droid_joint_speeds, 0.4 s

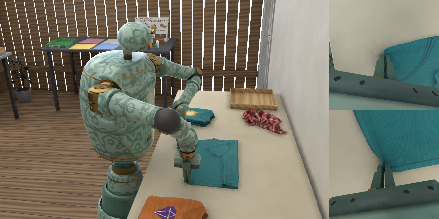R joints 97 19 -130 110 -123 62 -19, 367 -98 14, 0 -1 -100, 99 16 0, 5. L joints 66 54 -110 139 71 -92 40, 232 202 14, -1 0 -100, 99 15 -1, 3. Torso joints 342. Base. Camera 745 -1338 919, -33 86 -40, 94 35 -3

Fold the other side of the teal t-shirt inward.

[0.03, 0.01, 0.01, 0.03, 0.02, 0.02, -0.01, 0.94, 0.08, 0.02, 0.03, 0.06, 0.12, -0.05, 0.01, 1.00, 0.000, 0.000, 0.000, 0.000]
